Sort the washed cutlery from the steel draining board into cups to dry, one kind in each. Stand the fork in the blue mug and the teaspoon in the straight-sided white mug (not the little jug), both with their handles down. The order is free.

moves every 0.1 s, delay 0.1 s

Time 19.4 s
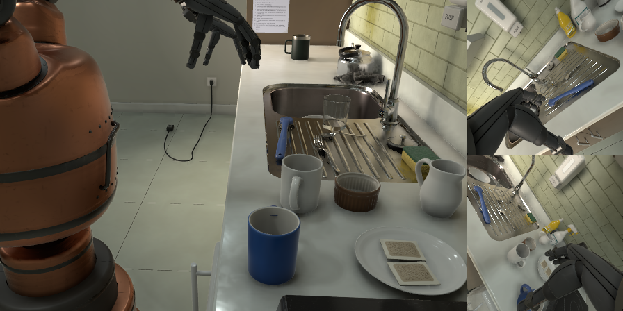C525 R496535420500600500599500517081t513490603i518589604m503590605r489590602e420432405 L495557523500600500401500483080t513510603i518411604m503411605r489410602e433444524

hold
Lm500501500
Li498500500m500516499r500509501
Li496500500m500537488r500536496
Li496500500m501548468r502554473
Li497500500m502537463r502545457
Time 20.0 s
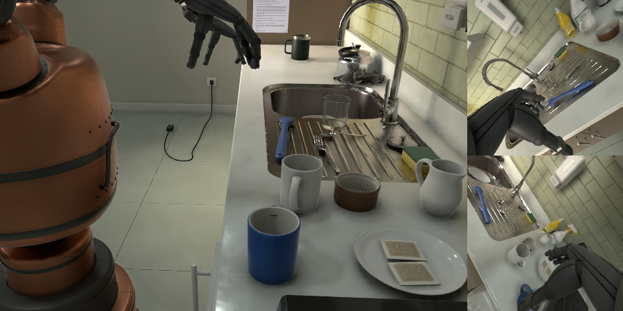C525 R496535420500600500599500517081t513490603i518589604m503590605r489590602e420432405 L495557523500600500401500483073t513510603i515411604m503437600r489433602e433444524

Lm501517472r502522461
Lm501504487
Lm500501494r500501493
Lt500499500i500501500m500500496r500500495
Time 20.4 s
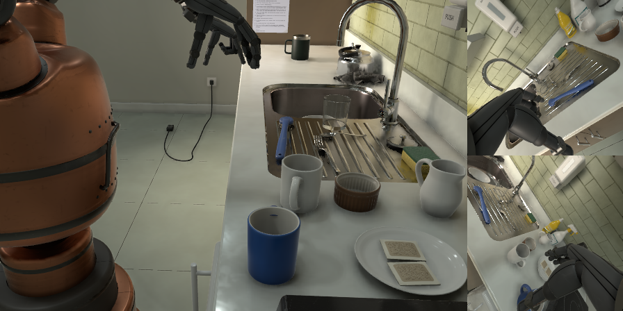C525 R496535420500600500599500517081t513490603i518589604m503590605r489590602e420432405 L495557523500600500401500483060t513510603i513411604m505463566r491467559e433444524

R498499497 L502500500t500492501i499509500m500500497
R496499493 L505500499t500488496i500513494r500499498
R493499485 L511500497499500500500t500485490i500515488
R489498476 L518500495498501500500t500487487i500512488
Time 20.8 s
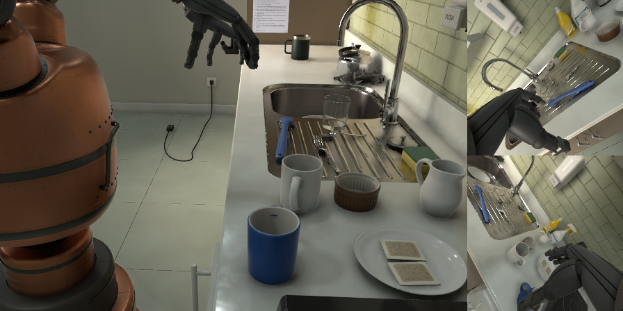C525 R495535418500600500599500517081t513490603i518589604m503590605r489590602e419432404 L497557522500600500401500483044t513501603i513423602m505463563r491466555e433445523

R488498473 L521500495t500490490i500509492
R488498476 L519500496499501499500t500498499i500501500
R489498478 L518500496498501499500t500491499i501508498m500500498r500500498
R490498480 L517500497t500498498i500502499m501500500r501500500
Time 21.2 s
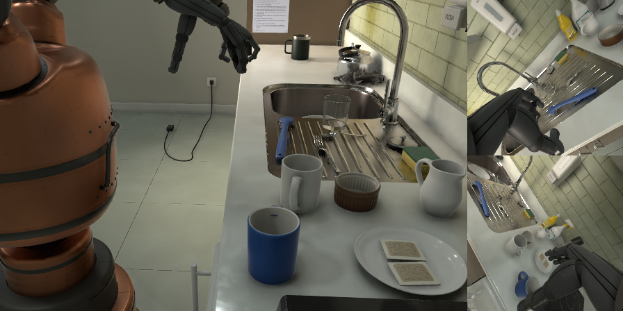C525 R490534407500600500599500517081t513490603i518589604m503590605r489590602e413433398 L506557520500600498401500485029t513490593i513432593m505463562r491466556e437448522

R489499475e488500495 L521500496498500500500t500500497i500501498m500500501
R484498463e485500496 L530501494498501500500t500500498i500498500m500500501r500500501
R479497452 L537501492497501499500
R477496449 L540501491497501499500t501498500
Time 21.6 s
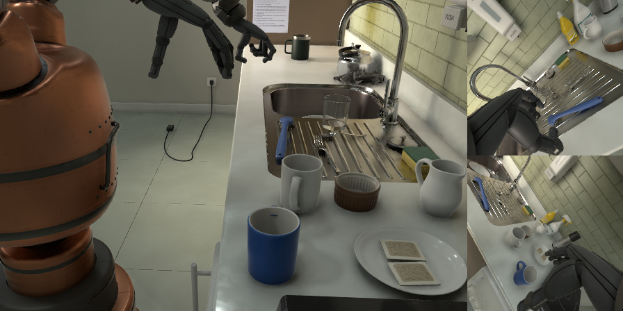C525 R484533394500600500599500516081t513490603i518589604m503590605r489590602e407433395 L517558518500600495401499486025t513487591i513435591m505463563r492466556e442452519

R477496452 L540501492497501499500t500499500
R478497452 L540501492497501499500
R478497452 L540501492497501499500
R478497453 L541501492497501499500
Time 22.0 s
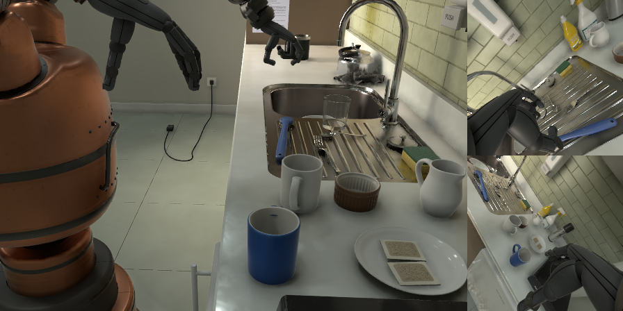C525 R474532373500600500599500517081t513490603i518589604m503590605r489590602e401433393 L535558514501599490401500487024t513486590i513435591m505463563r492466556e450461515

R479497456 L540501492497501499500
R482497463 L539500492496501499500
R487498472 L536500494497501499500
R491499482 L530500495498501499500
